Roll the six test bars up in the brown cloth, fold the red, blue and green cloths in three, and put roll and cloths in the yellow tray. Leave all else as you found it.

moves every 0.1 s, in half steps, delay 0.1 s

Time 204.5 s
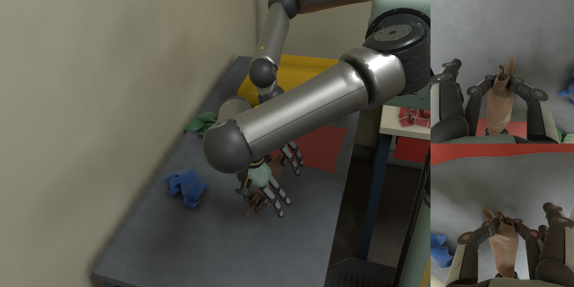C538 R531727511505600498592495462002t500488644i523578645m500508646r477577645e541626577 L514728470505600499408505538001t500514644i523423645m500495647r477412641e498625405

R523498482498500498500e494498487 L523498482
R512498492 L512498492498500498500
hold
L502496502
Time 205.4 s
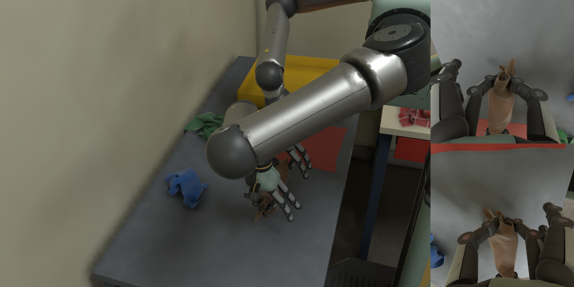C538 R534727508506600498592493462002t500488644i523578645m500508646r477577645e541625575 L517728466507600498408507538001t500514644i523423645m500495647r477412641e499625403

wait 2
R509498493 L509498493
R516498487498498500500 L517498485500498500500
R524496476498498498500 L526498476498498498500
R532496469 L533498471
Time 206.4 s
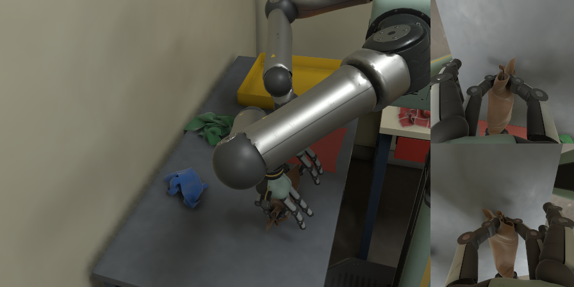C538 R544727498510599497593489464002t500488644i523578645m500508646r477577645e539629568 L527728456510599497407510536001t500514644i523423645m500495647r477412641e503626394

R532498467498500498500e485484467 L534498469499500496500
R534498469499498496500e489490470 L534498469499500496500
R534498469499498496500 L534496467498498498500t500470483
R534498469496498497500 L534496467498498498500
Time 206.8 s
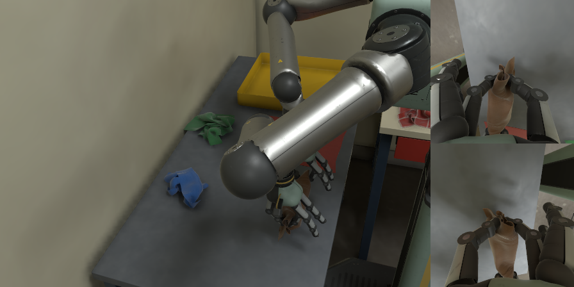C538 R549727492512599496593487465002t500488644i523578645m500508646r477577645e537628561 L533728450512599496407513536001t500514644i523423645m500495647r477412641e507626388

R534498467496500497500 L536498468499498496500
R534498467499500496500 L536498470
R532498469499498496500 L534498469498500498500e514490478
R532498469 L532500469497500495500e514494478
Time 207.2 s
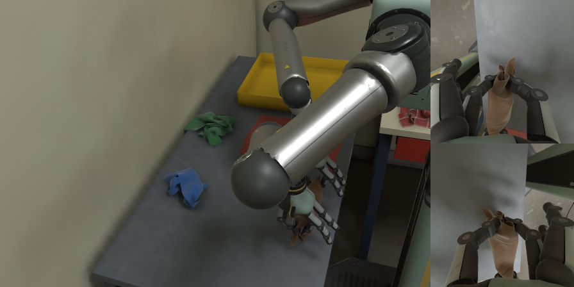C538 R556727484515599495592484465002t500489644i523578645m500508646r477577645e537631555 L540728443514599495407515534001t500514644i523423645m500495647r477412641e511625382

R533506471499500496500 L533504471e518500479
R530514477497500493500 L531510473497500495500e516502480
R515522486 L519520483497500493500e508504491
R499528496498500498500 L503528494
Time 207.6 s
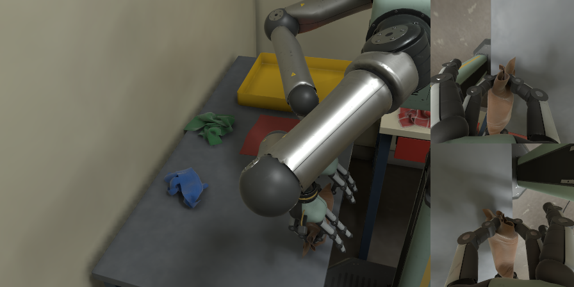C538 R562730478518598493592481466002t500489644i523578645m500508646r477577645e538634551 L546730436518598493408519534001t500514644i523423645m500495647r477412641e513626379

R483528507e509522506 L487528504
R474526512 L474528510
R469526515500500502500 L467526515502500502500
R467524515501500504500 L467524515501498504500
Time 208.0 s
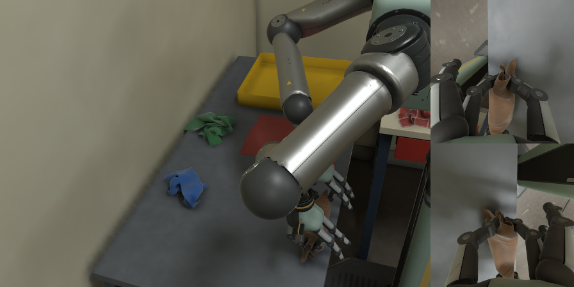C538 R557737480519598493592480466002t500489644i523578645m500508646r477577645e539638552 L541737437519598493408520534001t500514644i523423645m500495647r477412641e512628381

R469524515501500506500 L467522513501500504500
R470522511501500506500 L469522513503500507500
R476516510501500506500 L476518512503500507500
R482510509503500507500 L483512507503500507500
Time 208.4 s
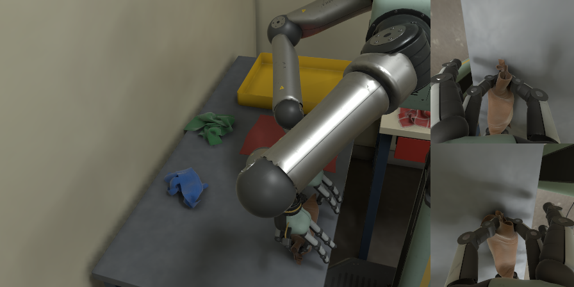C538 R550742482515599494593484466002t500489644i523578645m500508646r477577645e540638552 L535742440515599495407516534001t500514644i523423645m500495647r477412641e512630383

R491506507 L489504504
hold
R502498500500500502500 L500500502500500502500
L502500502
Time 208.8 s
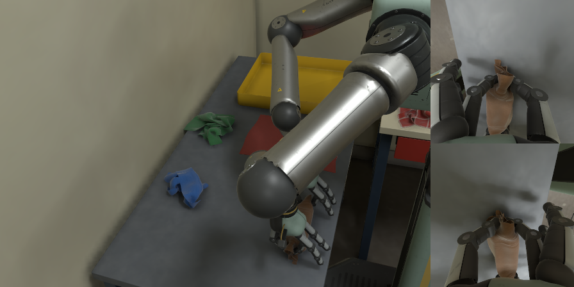C538 R549743483513599495593486466002t500489644i523578645m500508646r477577645e540638552 L533743440513599495407514534001t500514644i523423645m500495647r477412641e512630383

hold
hold
R502500500t500527484m500460470r500501500 Lt500471483m500541466
Rt500517491i500507497m500472482r500507497 Lt500481490i500493497m500528479r500496497
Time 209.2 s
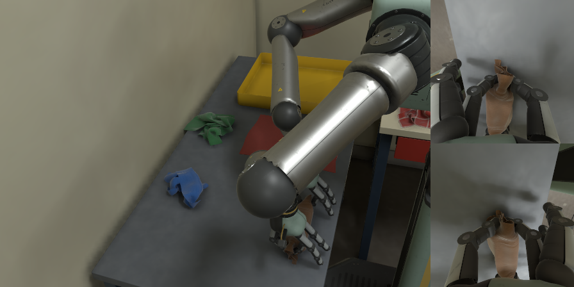C538 R549743483513599495593486466002t500489644i523578645m500508646r477578645e540638552 L533743441513599495407513534001t500514644i523423645m500495647r477412641e512630383

Rt500495499i500514492m500500496r500514492 Lt500503498i500483491m500498495r500493495
Rt500479501i500521487m500522500r500520487 L502500500t500519501i500481489m500475500r500487490
Rt500476501m500526501r500517488 Lt500523501i500485490m500471500r500487490
Rt500477501i500511492m500526502r500513490 Lt500522501i500490492m500472501
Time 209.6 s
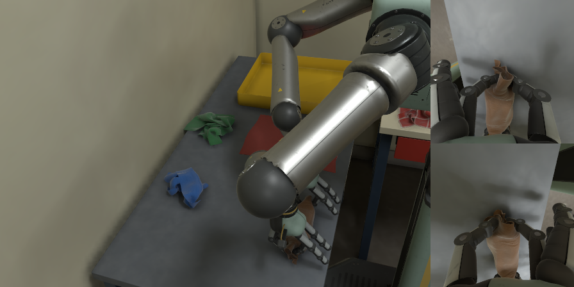C538 R549743483513599495593486466029t500476644i523596634m500523646r477596635e540638552 L533743440513599495407513534029t500525644i523404635m500478646r477404635e512630383

Rt500489500i500507495m500512500 Lt500511500i500493494m500487500r500493494
Rt500496500m500503500 Lt500504500m500497500r500497497
Rm500499500
R504498503t500503500m500496500
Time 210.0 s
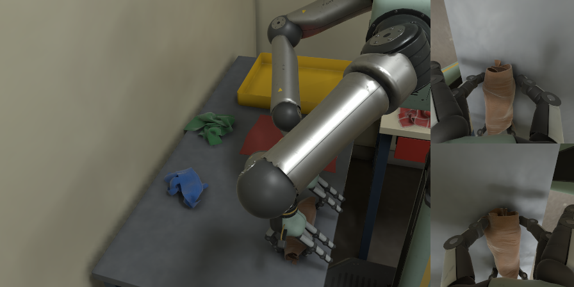C538 R549743483513599495593486466052t500465645i523602630m500534646r477602629e540638552 L533743440513599495407513534052t500535645i523398630m500466646r477398630e512630383

Rt500507499i500498501m500491498r500496503 L502498500t500499500
Rt500510498i500495504m500486497r500494505
Rt500507499i500493506m500491498r500494505
Ri500495504m500496500r500494505 L502498500
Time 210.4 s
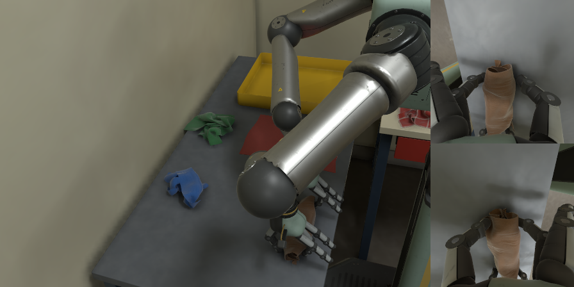C538 R549743483513599495593486466032t500473643i523594637m500522644r477597634e540638552 L533743440513599495407513534051t500535645i523398629m500467646r477398629e512630383

R502498502t500502500m500500501r500494505
Rt500501501i500501499r500493505 L502498500
Ri500502498m500501501r500497502
Ri500504497m500501501r500501499 L502496500
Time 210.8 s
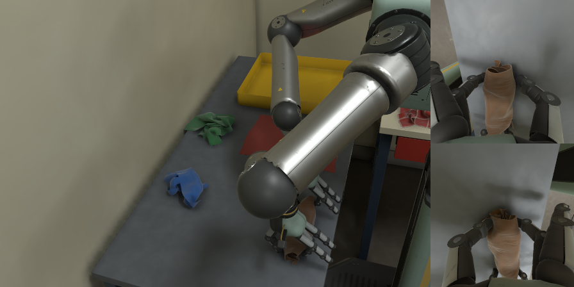C538 R549743483513599495593486466032t500474644i523592638m500523645r477591638e540638552 L533743440513599495407513534051t500535645i523398629m500467646r477398629e512630383

R504498503i500506496r500504497
Ri500507495r500505497 L502498500
Ri500505496r500504497
Ri500504497r500503497
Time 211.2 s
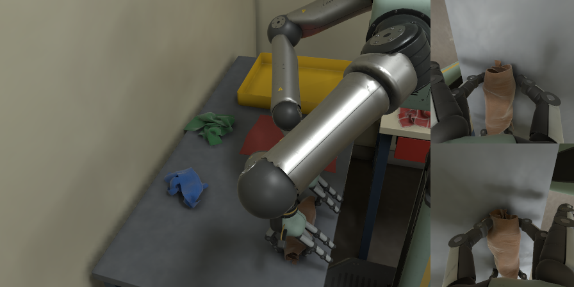C538 R549742483513599495593486466032t500474644i523598633m500524646r477596635e540638553 L533743440513599495407513534051t500535645i523398629m500467646r477398629e512630383

Rm500501500r500503498 L502498498
Ri500502498
Rr500502498 L502498500
Rr500501499
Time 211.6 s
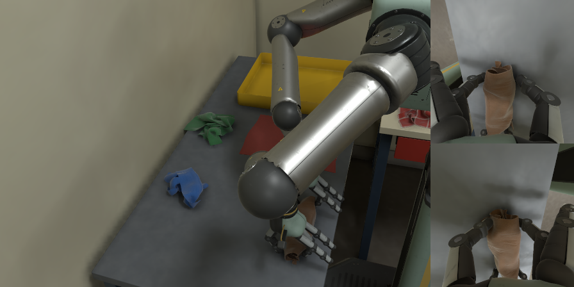C538 R549742483513599495593486466033t500474644i523598633m500525646r477598633e540638553 L533743440513599495407513534051t500535645i523398629m500467646r477398629e512630382

hold
hold
R507492509500500502500 L499492494500500502500
R509482518501500504500 L498482488501500504500
R510468522503500507500 L497468481503500507500
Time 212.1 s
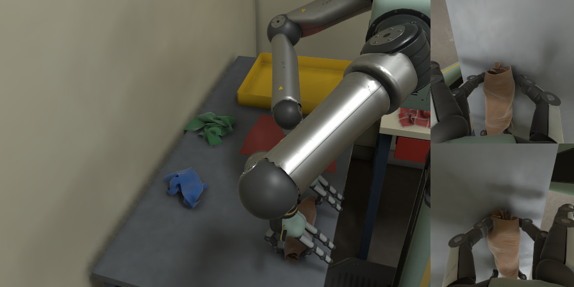C538 R549741485511599496593488466033t500474644i523598633m500525646r477600632e539637554 L532741438511599496407512534051t500535645i523398629m500467646r477398629e513628380

R511456520503500509500 L495456479503500509500
R509450518503500509500t500495501i500504496m500504501r500503497 L495450483502500511500
R506450515505500509500t500492501m500508501 L496448487503500509500
R506450513505500509500t500492500 L496448489503500509500
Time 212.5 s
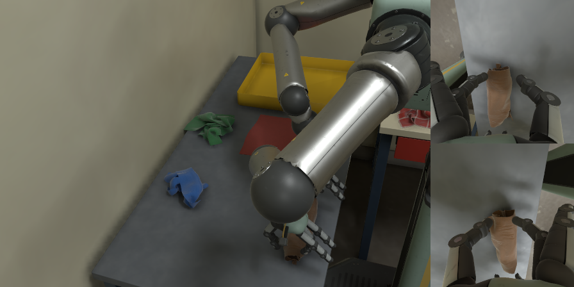C538 R551730489504600498594496466042t500470645i523598634m500530647r477602630e538632557 L530730434504600498406505534051t500535645i523398629m500467646r477398629e518622372

R506450513503500509500i500507494m500505500e485452495 L498452489503500509500
R504458511503500507500e483448493 L497460491503500507500
R505470509i500504496e488456490 L499470496501500504500
R503484505t500499500e495480495 L500482498
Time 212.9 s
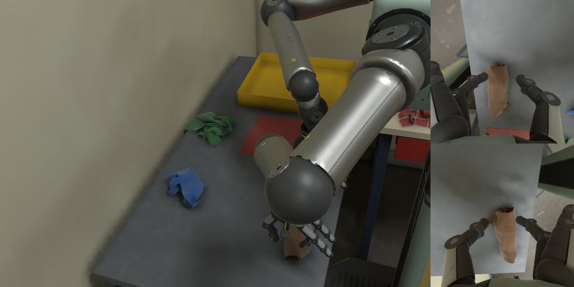C538 R551722491500600500594500466049t500466645i523603629m500533647r477603629e535622556 L529723433500600500406500535051t500535645i523398629m500467646r477398629e523617367

Re498494498
hold
R502500502500500502500
hold
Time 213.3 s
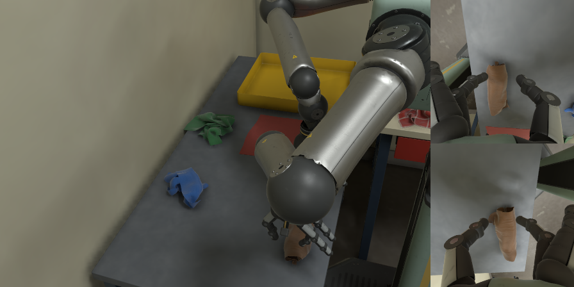C538 R551722491500600500594500466049t500466645i523602629m500533647r477603629e534621556 L529722433500600500406500535051t500535645i523398629m500467646r477398629e523616367

hold
R504498501
hold
hold
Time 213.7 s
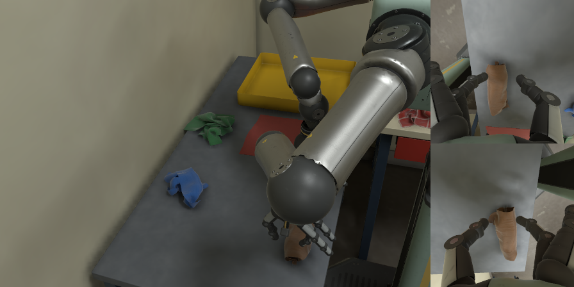C538 R551722491500600500594500466049t500466645i523602629m500533647r477603629e534621556 L529722433500600500406500535051t500535645i523398629m500467646r477398629e523616367

hold
hold
hold
hold
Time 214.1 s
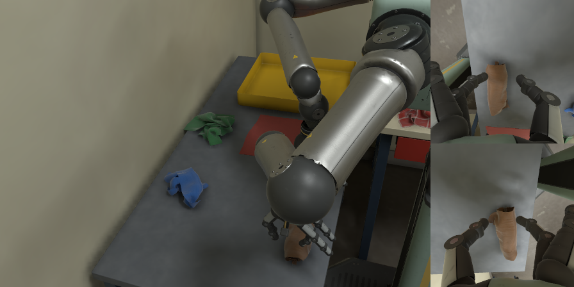C538 R551722491500600500594500466049t500466645i523602629m500533647r477603629e534621556 L529722433500600500406500535051t500535645i523398629m500467646r477398629e523616367

hold
hold
hold
B500500494
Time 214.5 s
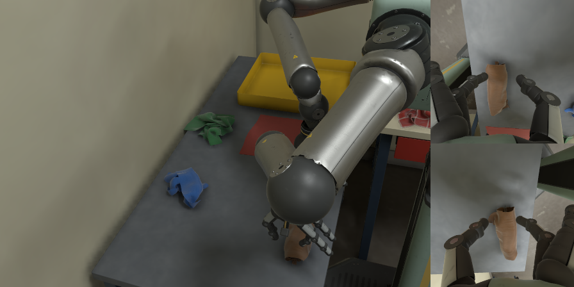C538 R551722491500600500594500466049t500466645i523602629m500533647r477603629e534621556 L529722433500600500406500535051t500535645i523398629m500467646r477398629e523616367

B499498479
B499497461
L503498505 B498495447
B498495439
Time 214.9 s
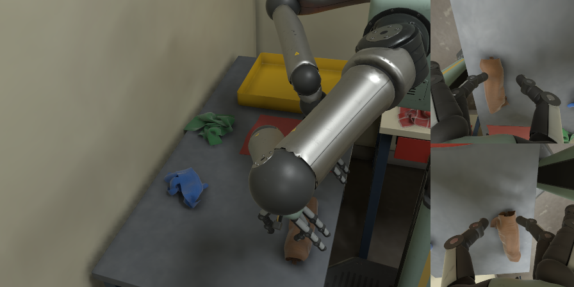C538 R553722498500600500590500456049t500466645i523602629m500533647r477603629e543621565 L526722442500600500410500544051t500535645i523398629m500467646r477398629e512616378

B498494436
B498495442
B498496453
B499498468
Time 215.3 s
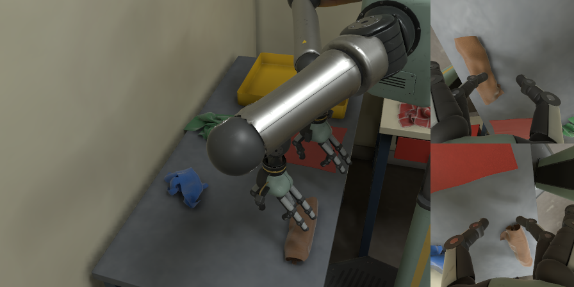C538 R558722511499600500581500441049t500466645i523602629m500533647r477603629e560621578 L522722460500600500419500559051t500535645i523398629m500467646r477398629e498616398

B500499487
hold
hold
hold
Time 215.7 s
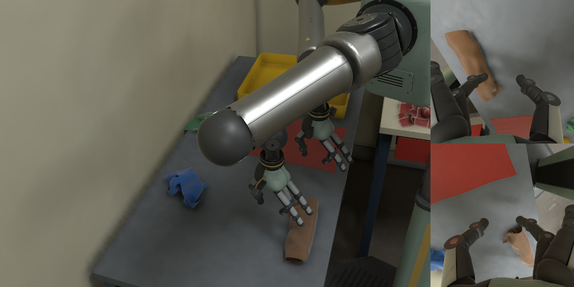C538 R559722512500600500580500440049t500466645i523602629m500533647r477603629e562621579 L521722462500600500420500561051t500535645i523398629m500467646r477398629e496616401

hold
R509498510500492500500t500501500m500498500 L512498510500506500500t500499500m500501500
R513500518500484500500t500505500m500495500 L519498519500512500500t500495500m500505500
R520500528500476500500t500508500m500491500 L530498529500518500500t500492500m500508500
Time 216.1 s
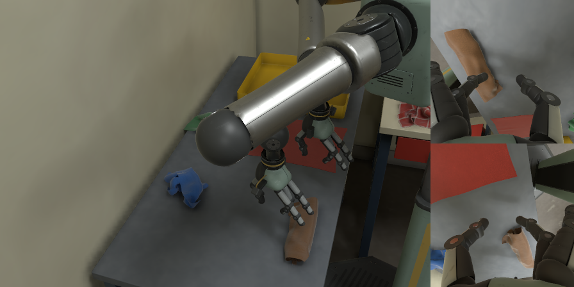C538 R560722514500600500583500444047t500466645i523602629m500531647r477603629e563621581 L523722464500600500423500564049t500534645i523398629m500468646r477398629e494618404

R522500536500470500500t500510500m500495500 L536498539500522502500t500490500m500510500
R524500539500466500500t500505500m500495500 L539498543500524502500t500492499i500502501m500511498r500501501
R526502541500466500500t500505500m500496500 L541498544500526500500t500499500i500500499m500500501r500499500
R526502539500466500500t500505499i500499501m500489498r500499502 L542498542500526500500t500499500i500499499m500500501
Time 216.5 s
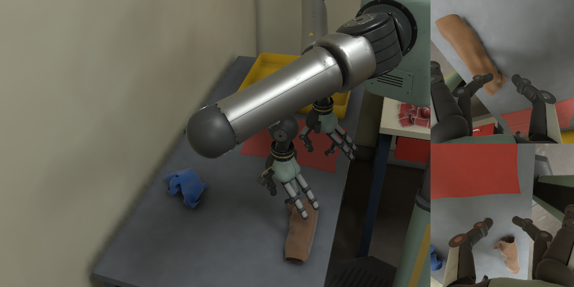C538 R565722523500600500595500469031t500475645i523602629m500524647r477603629e566619588 L532722474500600500438500578031t500526644i523399630m500477646r477397629e489624419

R526500539500464500500t500501500i500501500m500499500r500500501 L542498542500526500500t500496499i500499499m500506499r500501500e479522588
R524500541500464500500t500503499i500500501m500495498 L540498541500526500500t500485496i500501502m500523492r500504503e481512598
R524500541500466500500t500500501i500501500m500503501 L539498543500526500500t500498500i500500501m500501500r500499499e482502605
R526502539500466500500 L541498544500524500500r500498498e488498609
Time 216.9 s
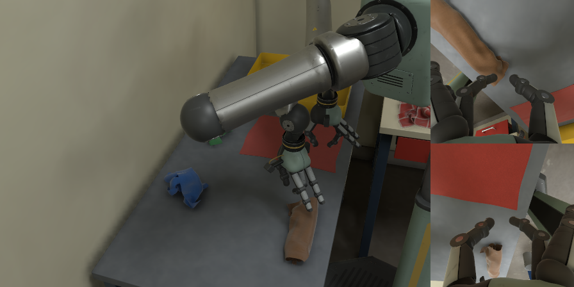C538 R570723530500600500600500492025t500477644i523603629m500520646r477602630e571616595 L539722482500600500452500588011t500518643i523398630m500489643r477403634e484627439

R526500539500466500500r500501499 L542498542500526500500r500497498e495494611
R526500539500466500500m500501500r500502498 L542498540500526500500i500499499r500496496e502490610
R526500539500466500500 L542498542500526500500t500502501e508488607
R526502539500464500500 L540502541498526500500e518496598
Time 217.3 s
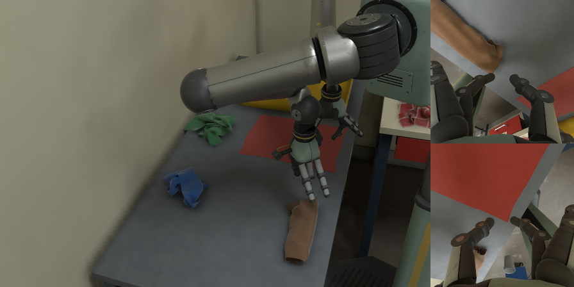C538 R575723539500600500598500518028t500476645i523603629m500522647r477601631e577613602 L548722491500600500470500595027t500523644i523399631m500479646r477399631e484626464

R524502539500466500500 L539506543500524500500e524506583
R526506539500466500500e546502540 L541510544500524500500e526498588
R528508539500466500500e559518547 L541510544500526500500e528492586
R532510540500466500500e567526548 L541510545500526500500e530500572
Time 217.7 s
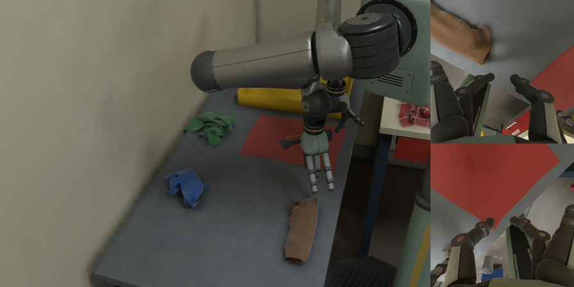C538 R580724547501600500591500542028t500476645i523603629m500522646r477601631e586613611 L556724500500600500488500599028t500524645i523399630m500478646r477398629e490625483

R532512540500466502500e572524545 L541512544500526500500
R530512538500464502500e576526541 L540512541500526500500
R530512540502464500500e577526537 L539510543500526500500
R530512538502466500500e576520533 L541510544500524500500
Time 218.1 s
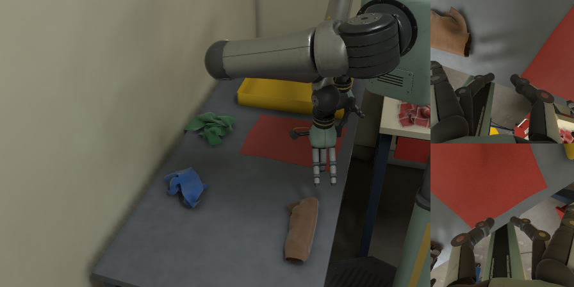C538 R587727556500600500576500564028t500476645i523603629m500522646r477601631e602619620 L564727510500600500508500600028t500524645i523399630m500478646r477398629e498628496

R528512537500466500500e578514529 L541512544502524500500
R530512540500464500500e575506525 L539514543502526500500
R530514540502464500500e575508523 L539518543500526500500
R529518542502466500500e580510520 L537524543500522500500
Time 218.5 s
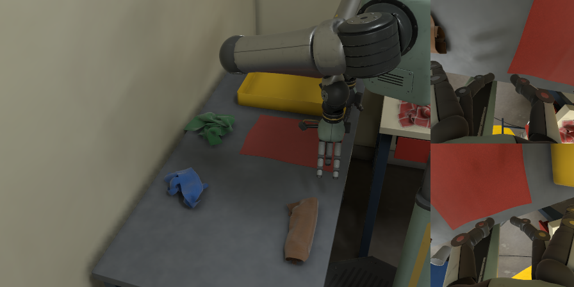C538 R594731566500600500555500584028t500476645i523603629m500522646r477601631e618621625 L574731521500600500528500596028t500524645i523399630m500478646r477398629e507630506

R529524543500466500500e581506516 L533528542500518500500
R522524538500472500500e565506509 L525526533500514500500
R516520527500480500500e554512503 L518518523502510500500
R508510512500488500500e535512500 L508508512502506498500
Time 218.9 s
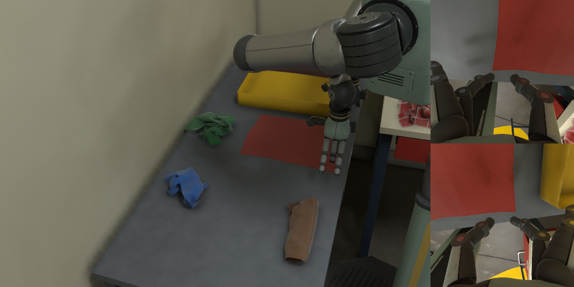C538 R598735573501600500540500592028t500476645i523605627m500522646r477601631e632624627 L579736528499600500537500593028t500524645i523399630m500478646r477398629e514633511

R504504503e516504501 L502502500
Ri500496503e506500501
Ri500496504
Ri500496504
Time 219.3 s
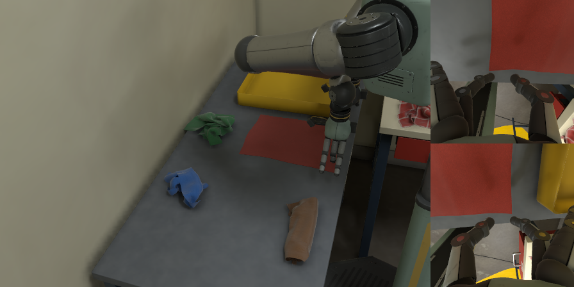C538 R598735574501600501537499593028t500476645i523605627m500522646r477601631e634624627 L579736528500600500538500593028t500524645i523399630m500478646r477398629e514634511

hold
L501500496
R501500494498502502500i500495505 L499500496
hold
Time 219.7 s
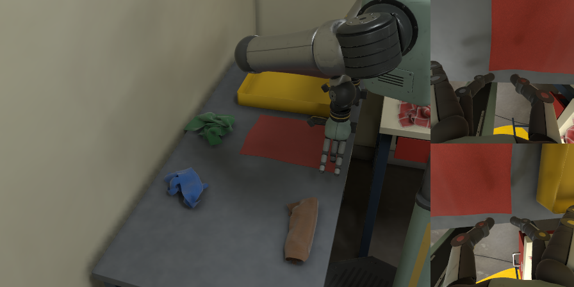C538 R598735574500600501537499593028t500476645i523604628m500522646r477601631e634624627 L579736528500600500538500593028t500524645i523399630m500478646r477398629e514634511

hold
Ri500495504
hold
R501490494
R502470490496502499500i500495505
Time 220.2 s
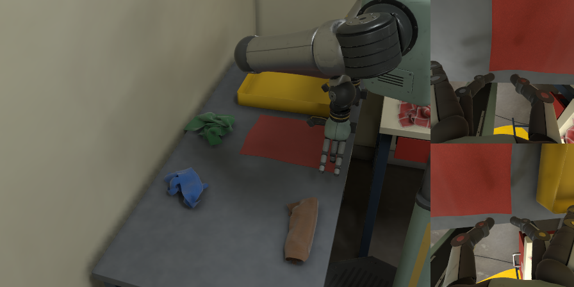C538 R598734574500600500538500593028t500476645i523602630m500522646r477601631e634624627 L579736528500600500538500593028t500524645i523399630m500478646r477398629e514634511

R500466490496526499500i500495504 L501498496
R497480493498566502500i500501500
R499494496498592500500i500502498
R501498496498600500500i500504497e510504500
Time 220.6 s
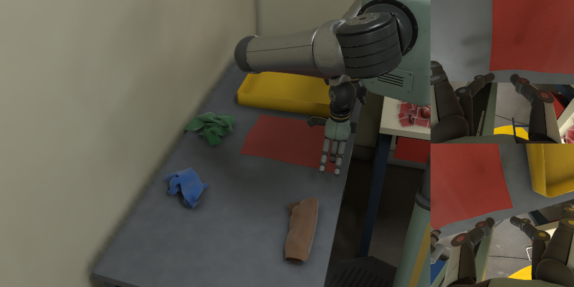C538 R598730573500600499572501570028t500476645i523600631m500522646r477601631e637623627 L579736528500600500538500593028t500524645i523399630m500478646r477398629e514634511

R500498498500602500500
R501500496500604500500
R501500496500602500500
R500498498500602500500e502504498
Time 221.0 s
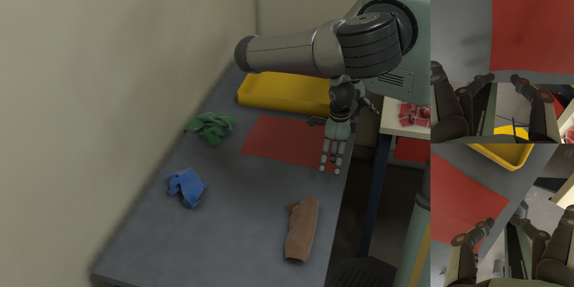C538 R598731573499600499600501501028t500476645i523603629m500522646r477601631e639625627 L579736528500600500538500593028t500524645i523399630m500478646r477398629e514634511

R500498498500604500500
R498498498500602500500
R501498496500602500500
R501498496500602500500
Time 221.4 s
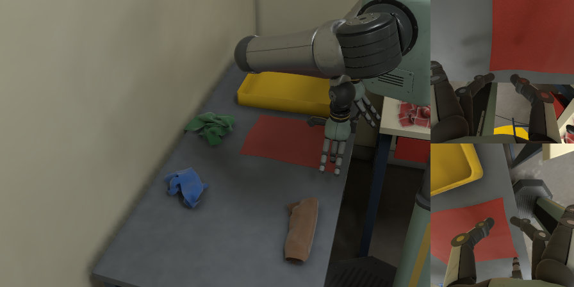C538 R598730573499600500566501425028t500476645i523603629m500522646r477601631e640627626 L579736528500600500538500593028t500524645i523399630m500478646r477398629e514634511

R500498498500604500500e500504498
R500500498500604500500
R500500498498604500500
R501498496498604500500
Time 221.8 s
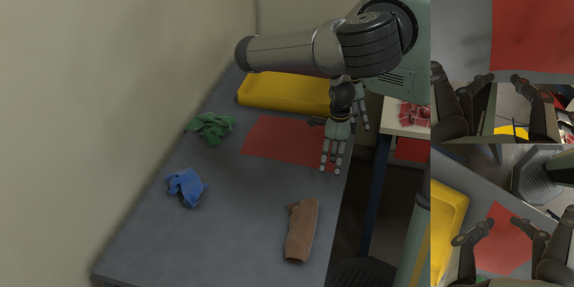C538 R598731573499600501495501400028t500476645i523603629m500522646r477601631e641628626 L579736528500600500538500593028t500524645i523399630m500478646r477398629e514634511

R500498498500582500500e496502499
R500498498500540500500
hold
R501498496
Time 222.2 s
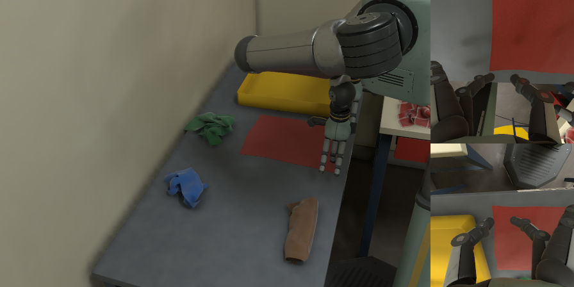C538 R598730573500600501468500405028t500476645i523603629m500522646r477601631e641628626 L579736528500600500538500593028t500524645i523399630m500478646r477398629e514634511

hold
R501506496500504500500 L500502498500496502500
R499518496500514500500 L499506496498488502500
R499526494498520500500 L499510496498484502500
R499530494498522500500 L499510496498482502500
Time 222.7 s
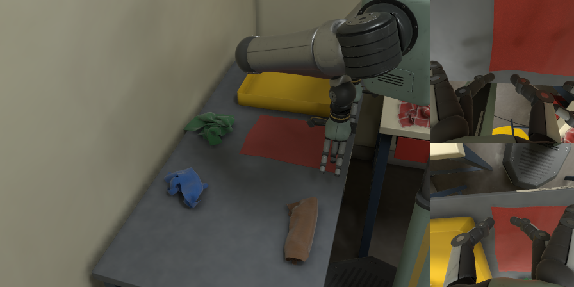C538 R598733573500600500462500408028t500476645i523603629m500522646r477601631e640630625 L579737528499600499533501595028t500524645i523399630m500478646r477398629e515635511

R499522494498518502500 L499508496498486500500
R499510496 L500502498500492500500
hold
hold
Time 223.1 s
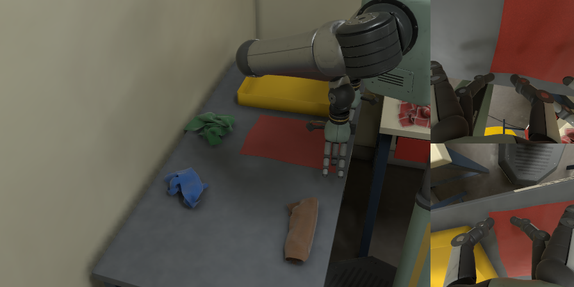C538 R598737572499600499453499412028t500476645i523603629m500522646r477601631e641632624 L579738528499600498525502597028t500524645i523399630m500478646r477398629e515636510

hold
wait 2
R499498496
hold
hold
